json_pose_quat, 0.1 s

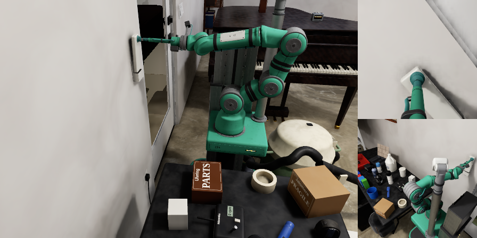R 51 -465 1256, 4 -100 5, -87 -6 -49, 0. Camera 1201 -44 1596, -82 -16 -55, -18 98 -2
{"arm": {"position": [0.051, -0.465, 1.256], "rotation": [0.353, 0.357, -0.589, 0.633], "gripper": 0.000}}

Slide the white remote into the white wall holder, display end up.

{"arm": {"position": [0.051, -0.465, 1.247]}}
